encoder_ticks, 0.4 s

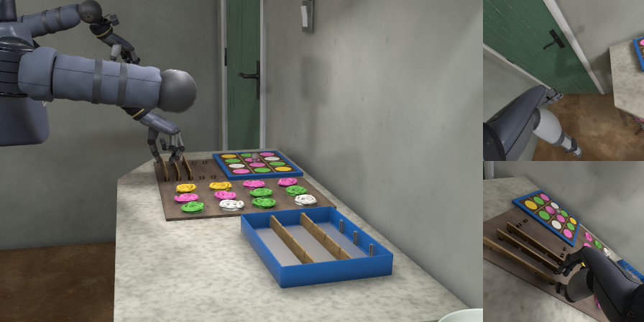R joints 81 11 -97 117 45 -102 113, 426 35 71, 0 1 -100, 99 -14 0, 18, tips 15 30 124, 24 63 126, 6 63 125, -10 41 66, -21 39 60. L joints 67 107 -47 126 80 -79 51, 380 480 265, 0 0 -100, -88 -48 0, 96, tips 15 12 123, 21 -106 124, 4 -106 125, -13 -107 122, -28 -104 102. Torso joints 640. Base. Camera 148 -1454 436, 31 92 -24, 95 -32 0
2973,2171,948,3382,2557,889,3332,18,15,30,124,24,63,126,6,63,125,-10,41,66,-21,39,60,2813,3269,1512,3481,2953,1146,2631,96,15,12,123,21,-106,124,4,-106,125,-13,-107,122,-28,-104,102,640,0,0,2048

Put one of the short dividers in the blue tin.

2965,2134,949,3343,2553,889,3330,18,15,30,124,24,64,126,6,63,125,-10,41,67,-21,39,60,2813,3270,1512,3481,2954,1146,2631,96,15,12,123,21,-106,124,4,-106,125,-13,-107,122,-28,-104,102,640,0,0,2048
